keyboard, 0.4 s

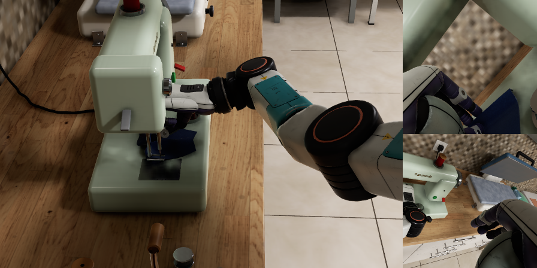R 256 243 856, 0 100 0, -65 0 76, 93, tips 15 -10 122, 21 103 119, 4 105 123, -13 105 119, -28 101 98. L -111 622 911, -57 81 -12, 82 56 -14, 5, tips 16 -37 121, 24 -58 122, 7 -57 123, -9 -29 71, -17 -31 62. Camera 704, -2 57 82, 100 3 0

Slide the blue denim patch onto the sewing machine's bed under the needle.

L> a3 r3 w1 j1 z15 thumb -1 0 1 index -2 -1 0 middle 0 -1 0 ring 0 -1 5 little -1 -1 1
